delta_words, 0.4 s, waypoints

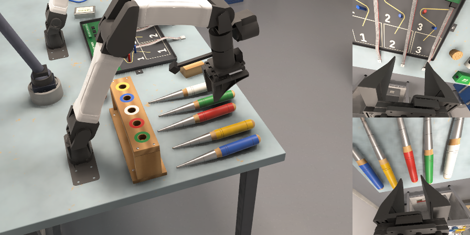R 70 756 951, 13 99 5, -31 -1 95, 45. L -156 721 1488, 1 100 -1, -33 1 94, 75. Camera 1650, -3 66 75, 100 4 0

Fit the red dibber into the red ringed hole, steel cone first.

R right 15 down 39 away 6 tipnear 1 ccw 1 tipleft 4
